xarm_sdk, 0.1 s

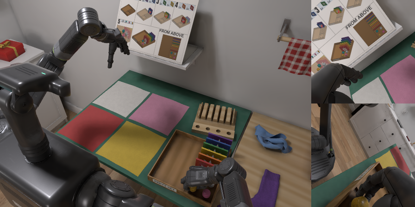R 338 -326 53, 21 15 -97, -40 92 6, 21, tips 13 28 124, 24 64 125, 6 64 125, -10 43 56, -22 42 51. L 513 117 423, 0 0 -100, -100 0 0, 96, tips 15 12 123, 21 -106 124, 4 -106 125, -13 -107 122, -28 -104 102. Base. Camera -153 -475 956, 63 40 -67, 51 -86 -3
right.set_servo_cartesian([338.2, -326.1, 53.2, 176.7, 14.6, -157.4])
right.set_gripper_position(187)
right.move_thumb(13.2, 27.7, 123.9)
right.move_index(23.7, 64.1, 125.5)
right.move_middle(5.8, 63.6, 124.7)
right.move_ring(-10.0, 43.2, 55.8)
right.move_little(-21.8, 41.5, 50.9)
left.set_servo_cartesian([512.5, 116.8, 423.2, 180.0, 0.1, -90.0])
left.set_gripper_position(850)
left.move_thumb(15.1, 12.0, 123.1)
left.move_index(21.1, -105.7, 124.2)
left.move_middle(4.0, -106.2, 125.3)
left.move_ring(-12.5, -106.9, 121.5)
left.move_little(-28.1, -104.4, 102.2)
base.move(0.0, 0.0, 0.0)

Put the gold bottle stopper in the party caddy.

right.set_servo_cartesian([337.8, -326.3, 41.8, 176.8, 14.3, -157.3])
right.set_gripper_position(55)
right.move_thumb(17.4, 49.2, 117.2)
right.move_index(21.8, 53.0, 122.2)
right.move_middle(5.7, 54.0, 121.0)
right.move_ring(-10.2, 43.5, 55.6)
right.move_little(-21.4, 41.5, 50.9)
left.set_servo_cartesian([513.0, 116.3, 423.3, 180.0, 0.2, -90.0])
base.move(0.1, 0.0, 0.0)
